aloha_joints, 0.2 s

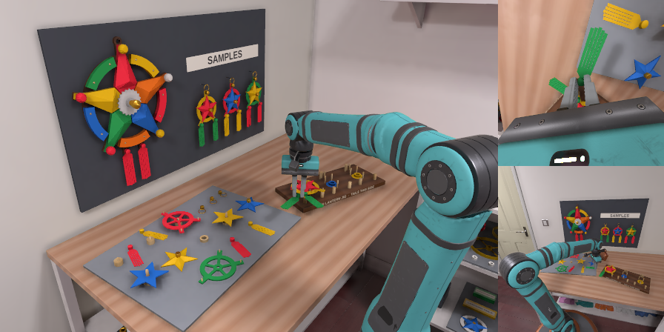R joints 46 -16 121 0 75 27, 357 -303 101, 0 1 -100, 96 29 0, 13. Camera 85 719 708, 36 -82 -44, -92 -39 -1
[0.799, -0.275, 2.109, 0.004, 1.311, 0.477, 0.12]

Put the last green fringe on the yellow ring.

[0.835, -0.263, 2.099, 0.000, 1.302, 0.250, 0.08]
